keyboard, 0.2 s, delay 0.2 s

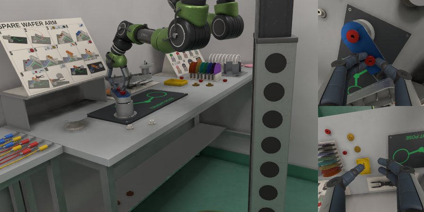R 135 174 1577, 0 100 0, -60 0 -80, 32, tips 0 -25 145, 12 24 147, -12 24 147. L -186 292 1225, 1 100 -2, -95 2 32, 16, tips 0 17 145, 12 -16 146, -12 -15 146. Base. Camera 403, -2 30 95, 100 6 0

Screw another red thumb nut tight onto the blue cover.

R> x1 L> x14
